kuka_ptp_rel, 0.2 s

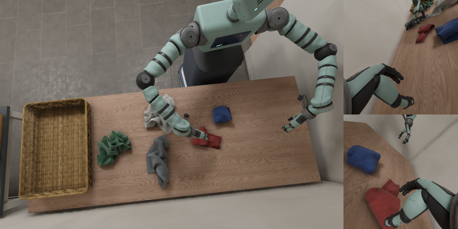R joints 74 76 -75 92 131 -44 -31, 561 -256 92, 5 9 -99, 54 84 10, 66, tips 12 0 105, 18 79 106, 4 79 106. L joints 72 63 -52 83 114 -70 0, 608 226 151, 0 0 -100, -64 77 0, 46, tips 13 -10 105, 18 -69 106, 3 -69 106. Torso joints 212. Base. Camera 620 -420 1186, -19 3 -98, 22 98 -1

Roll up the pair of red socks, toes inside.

R: PTP_REL {A1 -0.97, A2 -0.87, A3 0.90, A4 -0.92, A5 0.99, A6 -0.30, A7 -2.45}
R: GRIP(72.1)
R: SET_thumb({thumb_x 0.5, thumb_y -2.2, thumb_z 0.0})
R: SET_index({index_x 0.0, index_y 2.2, index_z 0.0})
R: SET_middle({middle_x 0.0, middle_y 1.8, middle_z 0.0})
L: PTP_REL {A1 0.00, A2 0.03, A3 0.00, A4 0.06, A5 -0.02, A6 0.01, A7 0.04}
L: GRIP(45.8)
